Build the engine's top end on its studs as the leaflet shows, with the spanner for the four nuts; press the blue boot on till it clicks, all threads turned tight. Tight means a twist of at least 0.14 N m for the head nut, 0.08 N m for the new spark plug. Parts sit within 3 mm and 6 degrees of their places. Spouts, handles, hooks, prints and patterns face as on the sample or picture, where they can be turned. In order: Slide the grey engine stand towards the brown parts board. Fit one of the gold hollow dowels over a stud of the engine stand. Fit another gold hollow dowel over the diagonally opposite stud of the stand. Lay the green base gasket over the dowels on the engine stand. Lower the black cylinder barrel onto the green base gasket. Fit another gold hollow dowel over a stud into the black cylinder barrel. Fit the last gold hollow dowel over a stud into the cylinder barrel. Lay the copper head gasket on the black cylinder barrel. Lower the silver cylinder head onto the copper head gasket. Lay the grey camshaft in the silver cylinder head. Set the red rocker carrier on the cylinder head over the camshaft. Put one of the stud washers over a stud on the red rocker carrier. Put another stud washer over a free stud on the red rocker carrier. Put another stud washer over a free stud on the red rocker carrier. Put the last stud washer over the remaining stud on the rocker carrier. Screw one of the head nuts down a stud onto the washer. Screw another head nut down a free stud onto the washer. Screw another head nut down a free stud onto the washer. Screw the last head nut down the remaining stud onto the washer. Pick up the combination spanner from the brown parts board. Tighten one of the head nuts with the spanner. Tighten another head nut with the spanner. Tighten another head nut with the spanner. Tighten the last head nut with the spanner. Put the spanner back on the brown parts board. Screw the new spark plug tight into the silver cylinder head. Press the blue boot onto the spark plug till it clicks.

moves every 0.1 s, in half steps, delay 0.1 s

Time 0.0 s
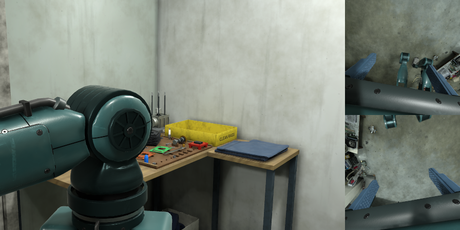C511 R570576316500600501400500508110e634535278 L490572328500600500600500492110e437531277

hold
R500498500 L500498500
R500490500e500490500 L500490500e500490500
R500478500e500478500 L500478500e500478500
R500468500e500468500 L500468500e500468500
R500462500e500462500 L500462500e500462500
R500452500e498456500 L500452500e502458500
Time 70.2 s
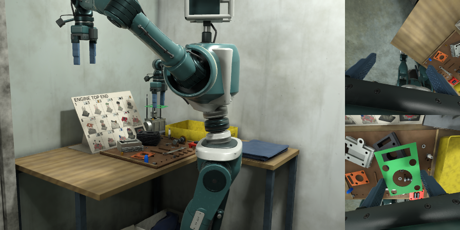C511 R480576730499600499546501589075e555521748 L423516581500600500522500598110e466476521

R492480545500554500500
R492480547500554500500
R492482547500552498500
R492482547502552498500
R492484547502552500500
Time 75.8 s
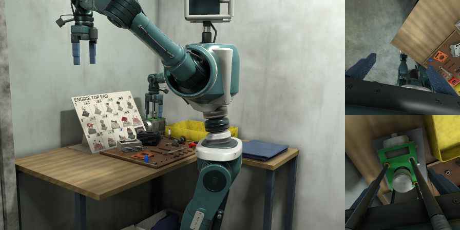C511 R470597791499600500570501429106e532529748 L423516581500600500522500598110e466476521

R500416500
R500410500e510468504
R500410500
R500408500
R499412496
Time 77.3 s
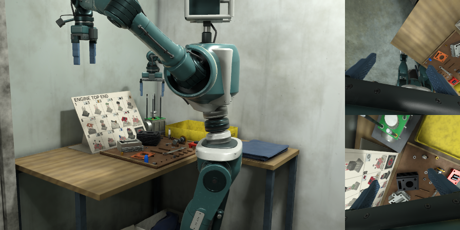C511 R470568755499600500600501509106e546521749 L423516581500600500522500598110e466476521

R498536439498436500500
R498538439500436500500
R500540441500436500500
R500544443500436500500
R499550445500436500500
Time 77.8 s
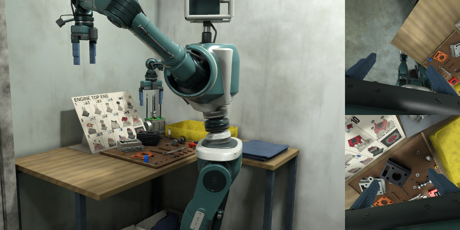C511 R470578740499600500580501560106e546522749 L423516581500600500522500598110e466476521

R499556445498436500500
R499566447498438500500
R498572451500438500500e475508502
R498576463500446500500
R498572473500458502500
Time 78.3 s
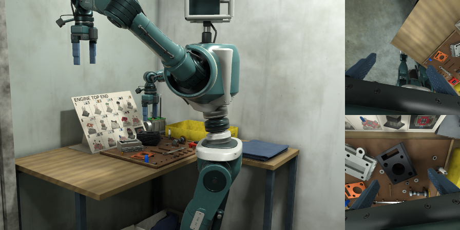C511 R470597725500600500529500596106e539525749 L423516581500600500522500598110e466476521

R501560484500474502500
R501542494500486500500
R500520498500494500500
R500506500
hold
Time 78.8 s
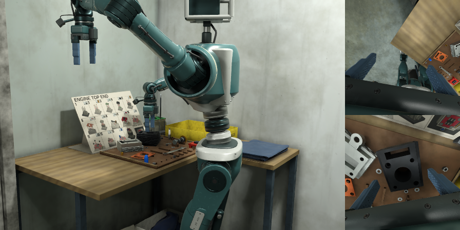C511 R470607723499600500516500599106e537528749 L422516581500600500522500598110e466476521

hold
hold
R500512500
R502522500
R502528500
R500528500
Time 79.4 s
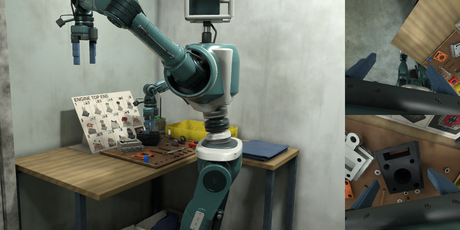C511 R470611723499600500516500599106e536529749 L423516581500600500522500598110e466476521

R500528500
R500526500
R500524500
R500520500
R500512500
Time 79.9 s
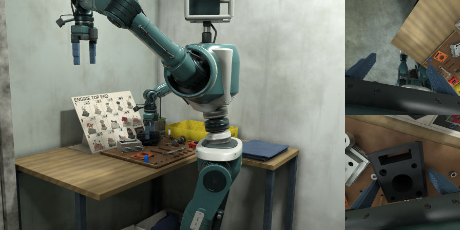C511 R470617723499600500516500599106e535531749 L423516581500600500522500598110e466476521

hold
hold
R500500500
R500500500500500500460
R500500500500500500460
R500500500500500500460
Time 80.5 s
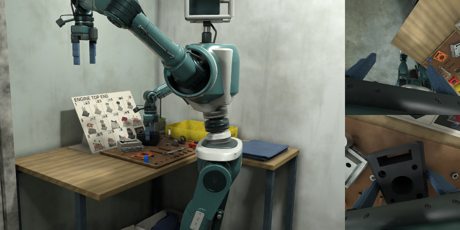C511 R470618723499600500516500599092e534531748 L423516581500600500522500598110e466476521

R500500500500500500460
R500500500500500500490
R500500500500500500490
R500500500500500500490
hold
R500498500
R500488500
R500476502
R498454502500502500500
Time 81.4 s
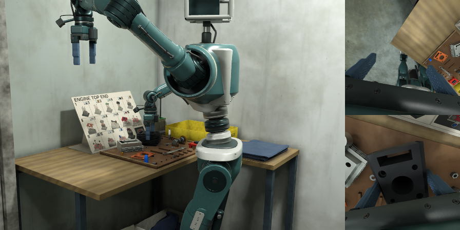C511 R470617724500600500516500599092e535531749 L422516582500600500522500598110e466476521

R496434501502506502500
R497408506502516502500
R498398514500528502500
R496394524500540502500
R501400529500548500500
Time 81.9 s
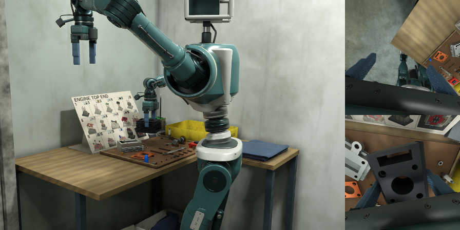C511 R470599726500600500531500595092e539527749 L422516582500600500522500598110e466476521

R501404533502550502500
R500412536502552502500
R499420540500552500500
R499428542500552500500
R499430542502552502500
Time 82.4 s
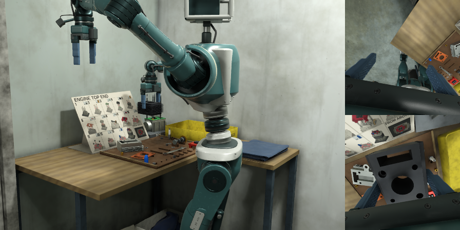C511 R470578736500600499572501570092e545523749 L422516582500600500522500598110e466476521

R501434543502550502500
R500436545502550500500
R500438547502552500500
R500442549502552500500
R501444551500550500500
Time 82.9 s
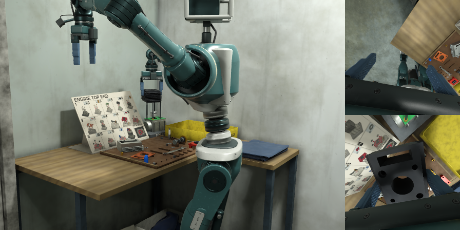C511 R470562750500600500597500523092e545521749 L422516582500600500522500598110e466476521

R501446553500550502500e492490499
R501446555502550502500e490488498
R500448559502552500500e484488497
R502452561502552498500
R502456569502550500500
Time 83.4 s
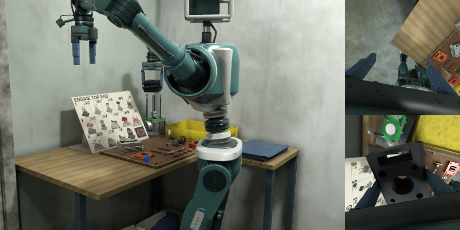C511 R470551764499600499598501479092e542519749 L422516582500600500522500598110e466476521

R501460575502550500500
R502474584502550500500
R502490585502548500500
R502516573502540500500
R499534551502530500500
